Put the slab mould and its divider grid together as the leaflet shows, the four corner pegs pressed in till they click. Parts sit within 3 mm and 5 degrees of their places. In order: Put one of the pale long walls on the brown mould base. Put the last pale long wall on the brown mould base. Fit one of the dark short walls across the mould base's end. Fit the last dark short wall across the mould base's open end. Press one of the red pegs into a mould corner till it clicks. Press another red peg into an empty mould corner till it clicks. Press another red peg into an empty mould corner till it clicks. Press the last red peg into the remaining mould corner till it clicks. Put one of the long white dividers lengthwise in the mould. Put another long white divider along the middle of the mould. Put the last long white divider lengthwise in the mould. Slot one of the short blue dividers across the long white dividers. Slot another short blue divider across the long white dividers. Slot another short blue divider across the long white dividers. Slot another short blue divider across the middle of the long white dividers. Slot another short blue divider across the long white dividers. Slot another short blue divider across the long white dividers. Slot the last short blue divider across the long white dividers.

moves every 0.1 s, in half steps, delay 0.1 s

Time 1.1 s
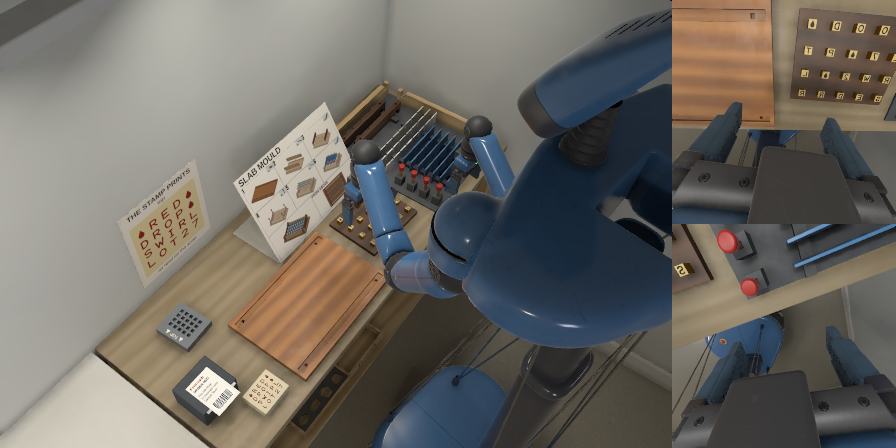C552 R601866575500600500573500569094e630828503 L520849532500600500572500569094e543815459

hold
B500499503
B500496511
B500492523
B500488534
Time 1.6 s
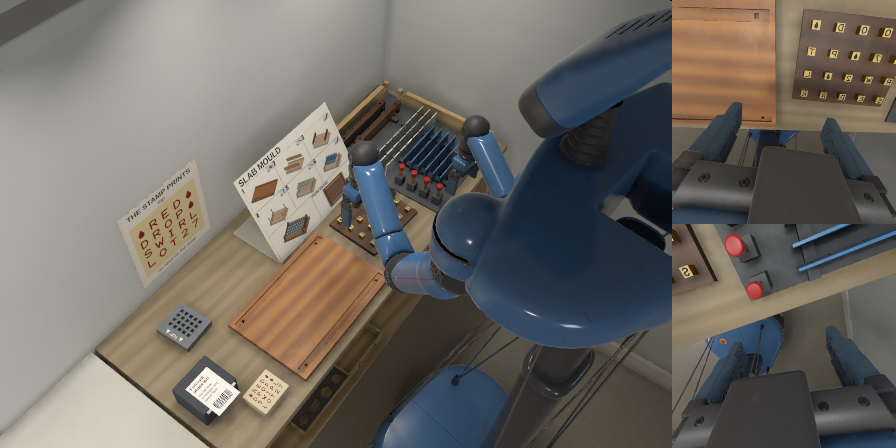C552 R597866575500600500570500571094e628828504 L518849530500600500570500572094e543815458

B501485543
B501482552
B501480561
B501478568
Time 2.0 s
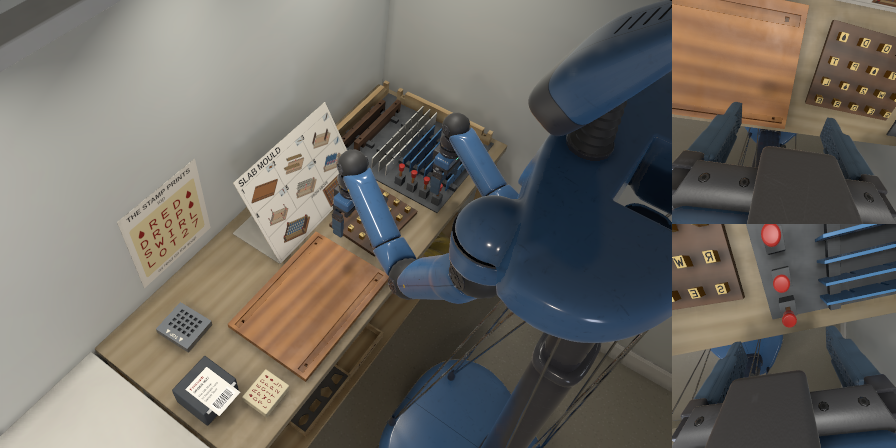C552 R581866577500600500558500582094e623828512 L510849520500600500558500582094e546815453

B502476572
B502474575
B501474576
B501475575
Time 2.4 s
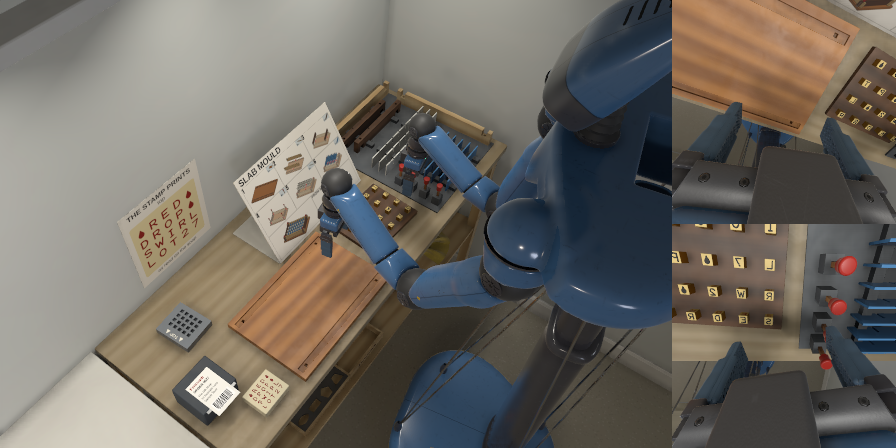C552 R556866575500600500537500593094e612828522 L500849503500600500537500593094e551815446

B502475574
B502476570
B501478565
B501481557
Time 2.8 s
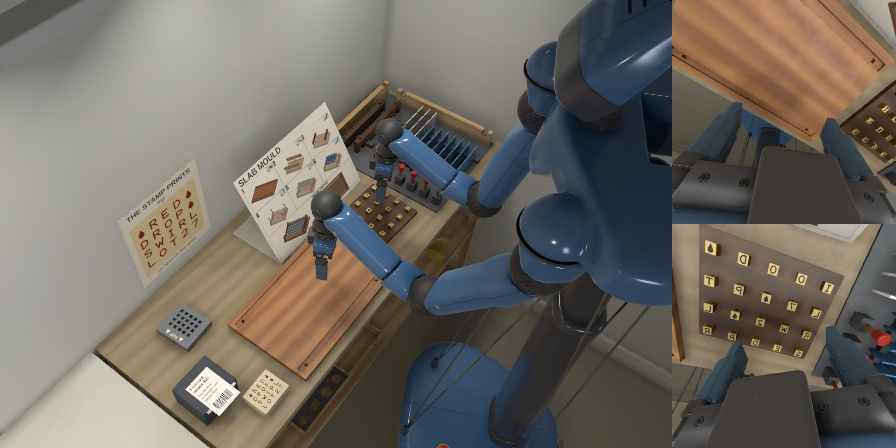C552 R537866569500600500519500598094e603828527 L496849488500600500519500598094e555815442

B501484549
B500487540
B500490530
B500494518
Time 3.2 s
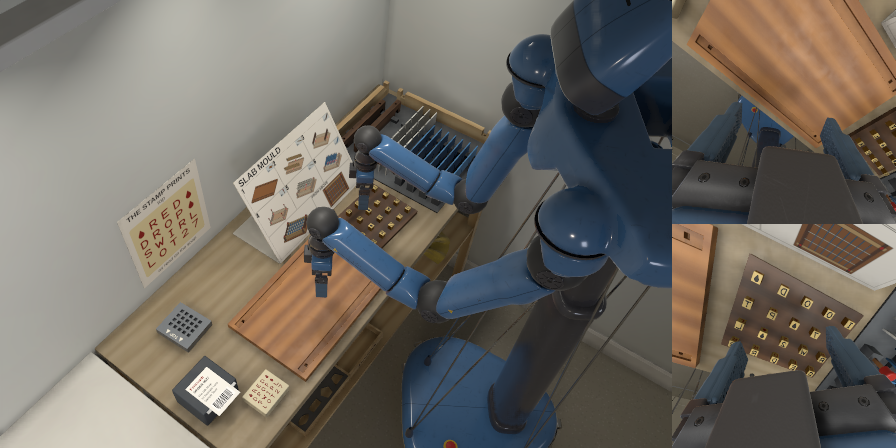C552 R522866562500600500504500600094e593828530 L494849475500600500504500600094e561815439

hold
hold
hold
hold
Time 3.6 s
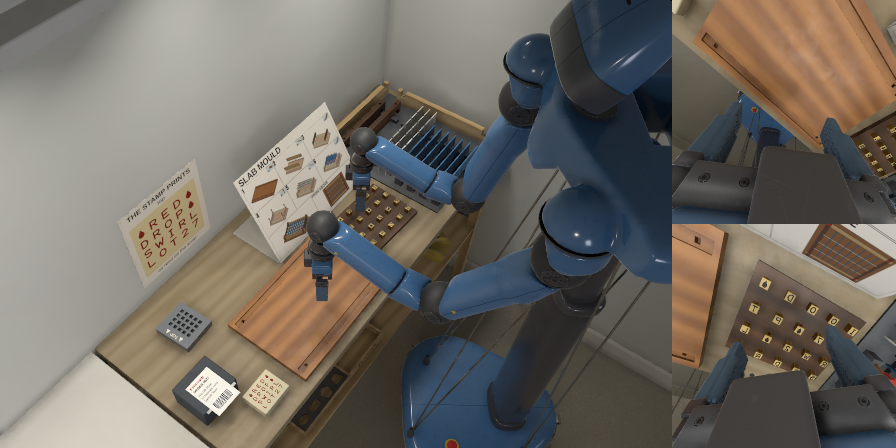C552 R521866561500600500503500600094e592828530 L494849474500600500503500600094e561815439

hold
hold
R506500508500502500460 L497502493504508499460
R514498517500502500460 L492502481509516498460
R524496530500504500460 L489504468513522500460
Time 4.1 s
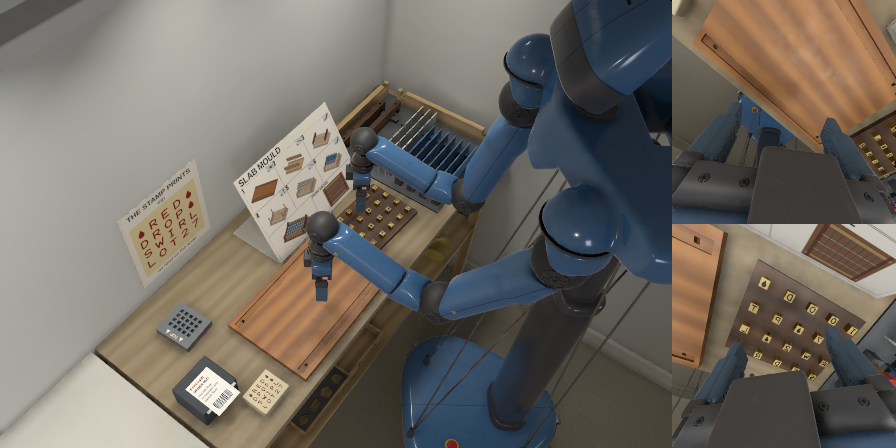C552 R522866563500600500503500600094e593828531 L493849473501600502507498600094e561816437

R531496539500506500460 L486504460517528499460
R536498545500508500460 L486506457517530499460
R537498550500508500470 L486504460517530499460
R538496551502508499500 L486502460518530501460
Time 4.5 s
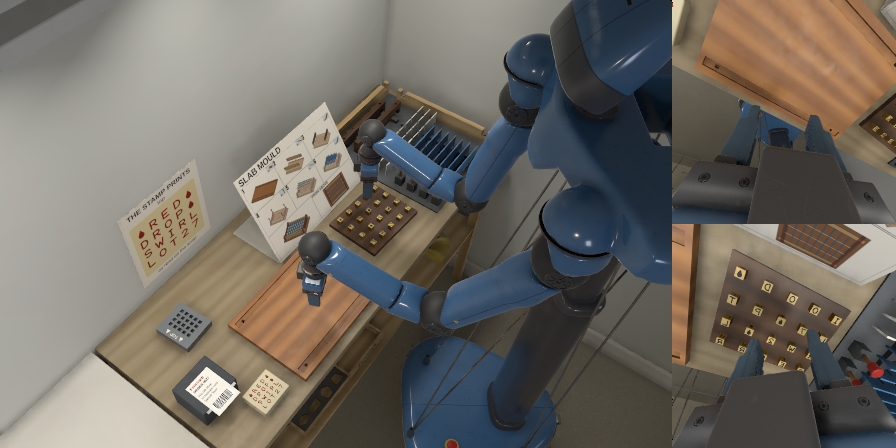C552 R528866570500600500508500600045e595828531 L490850465503599513525487596050e560816432

R538496551502508499500 L487502459519530505500
R538496551500508500500 L489502458521528507500
R538496551500508500500 L489498458520528509500
R538496551502508499500 L489496455520528512500
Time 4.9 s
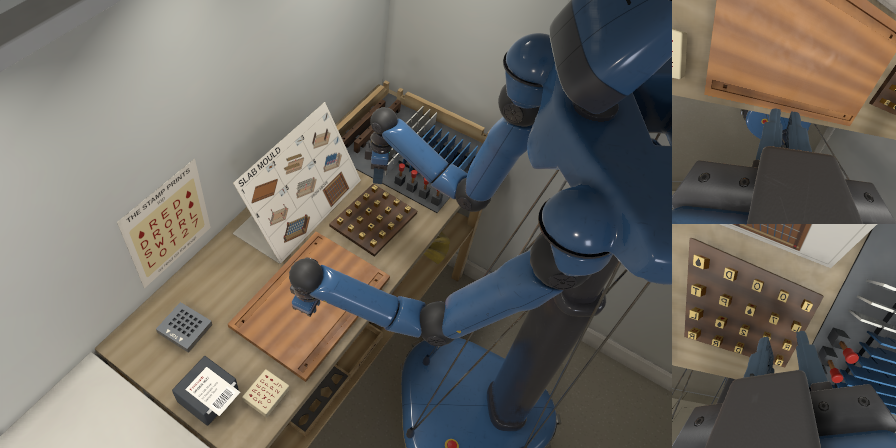C552 R538865583500600499515501599030e596828533 L487851455505596529549473583010e560817424

R537496550502508499500 L491494456520528512500
R537496550500508500500 L492494458518526513500
R538498551500508500500 L492494458518524516500
R538496551502508499500 L493492457518524519500
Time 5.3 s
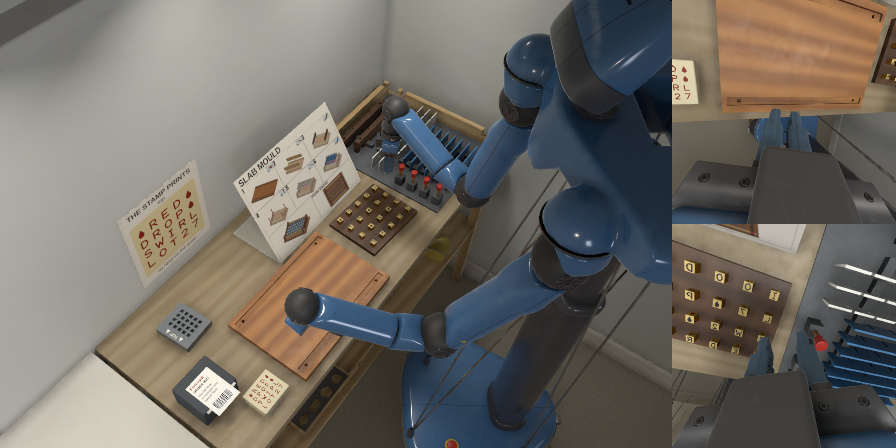C552 R547864594499600499521501598030e597828537 L485850445503591542568467566010e560818417

R537496550502508499500 L493490457516524520500
R539496548502508499500 L495490458516522520500
R540496550500508500500 L496490460515520522500
R538496551500508500500 L496490463513518523500
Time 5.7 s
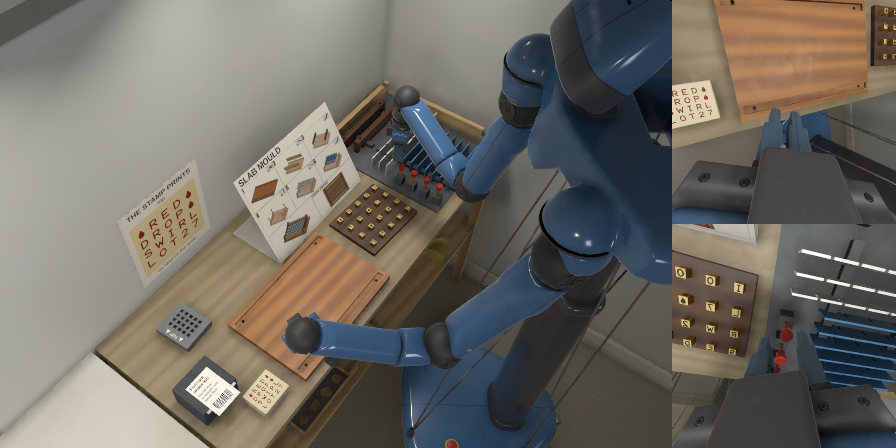C552 R555864605500600500527500596030e596827541 L483848436498584554583471548010e562819411

R538496551502508499500 L497488464513516523500
R538496551502508499500 L498488466512514521500
R537496550500508500500 L498490466509514521500
R537496550500508500500 L499490467509512521500
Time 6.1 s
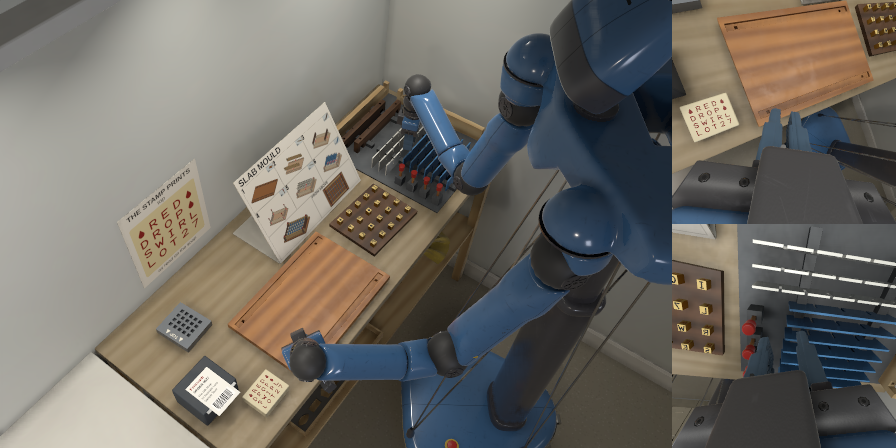C552 R563863615500600500532500595030e596826546 L482845429492578562591481536010e563819408

R538496551502508499500 L501488469509510521500
R538496551502508499500 L499488470508510519500
R538496551500508500500 L500490472507510518500
R538496551500508500500 L502490473505508519500
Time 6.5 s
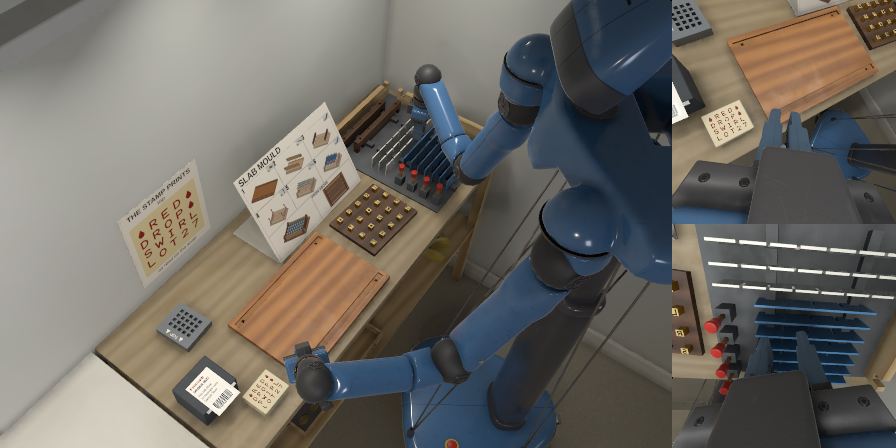C552 R572862626500600500538500593030e597824554 L482843422486572568596494527010e565820404

R537496550502508499500 L500490474505506519500
R537496550502508499500 L501490476504506517500
R538496551500508500500 L503490475504506517500
R538496551500508500500 L502490478504506517500
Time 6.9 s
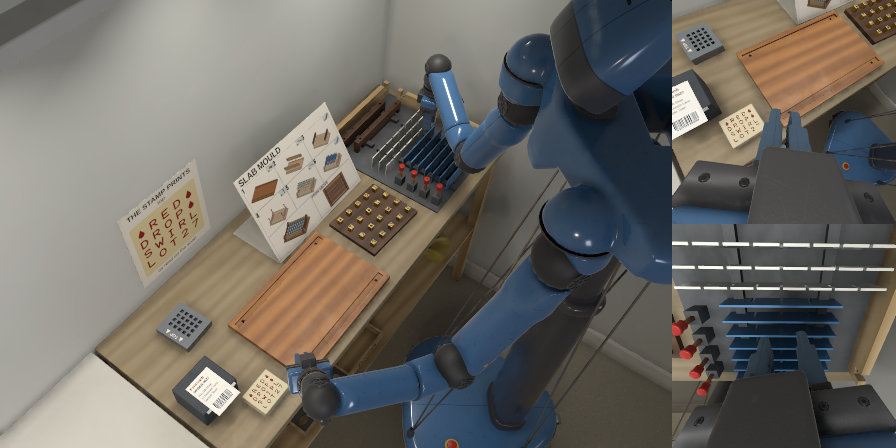C552 R580862638500600500543500590030e598820562 L482841416480567572597507521010e567820402

R537496550500508500500 L502490478503506516500
R538496551502508499500 L502490478503506516500
R538496551502508499500 L502490478503504516500
R537496550501508502500 L504490476503504516500
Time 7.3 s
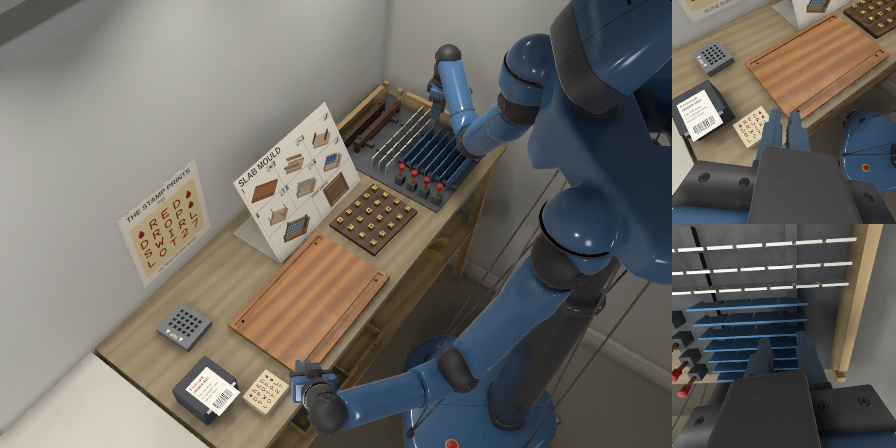C552 R590861650500600499550500587030e601814574 L483838410474561575596521517010e569820399

R537494550501508502500 L504490476503504516500
R540494550502508499500 L504490476503504516500
R538496547502508499500 L502490478503502516500
R532496543500508500500 L502490478502502519500
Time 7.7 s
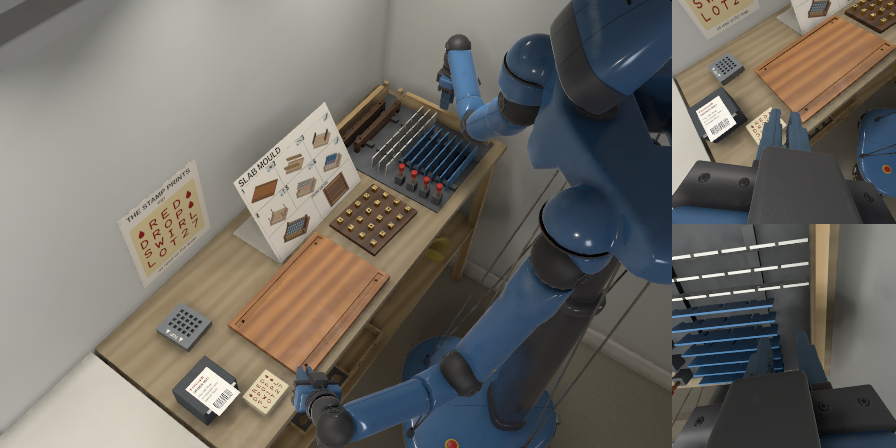C552 R598860660500600500554500584030e603809581 L483836405470557577594531515010e570820397

R528496539500506500500 L504488479502504519500
R525498531502504499500 L505490481503504513500
R519498523502504499500 L502492483503502510500
R511498517 L501494489502502509500
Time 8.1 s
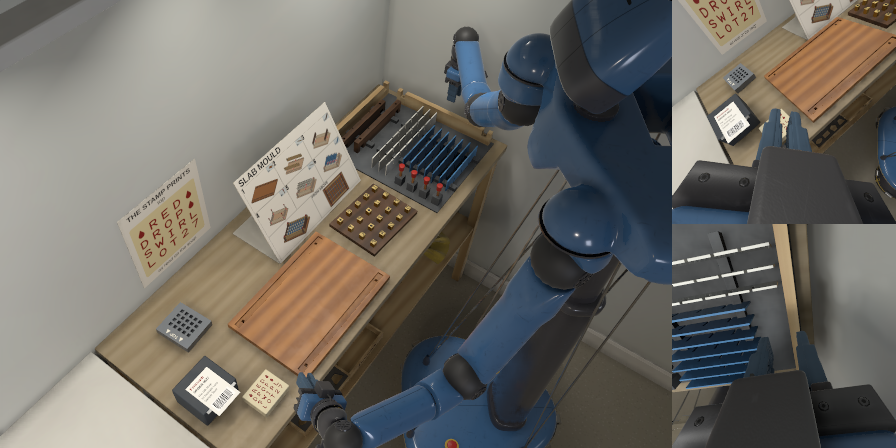C552 R605860669500600500558500581030e606801590 L484834400464550579589543513010e571821395

R506498511 L502496493502502506500
hold
hold
hold
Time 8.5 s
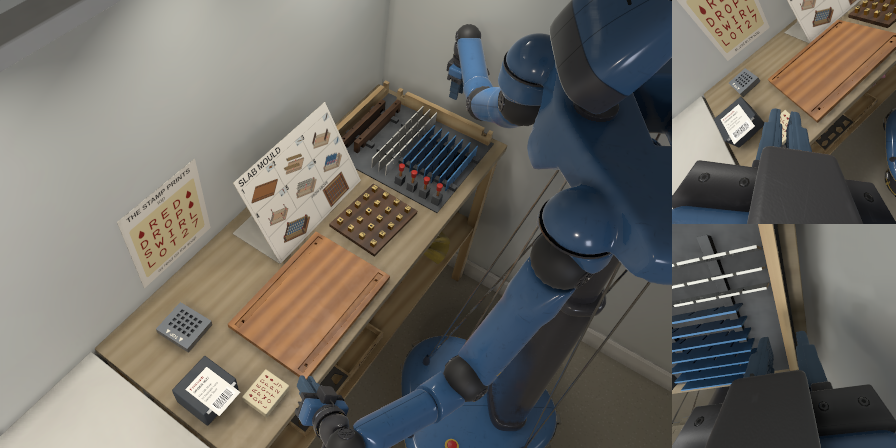C552 R606860671500600500559500581030e607800591 L484833399463548580588546513010e572821395

R500504500 L500504500
R500516500e500518500 L500516500e500518500
R500532500e500536500 L500534500e500536500
R502546499e500544500 L500546500e500544500
R500550500e501540502 L499550498e501542502
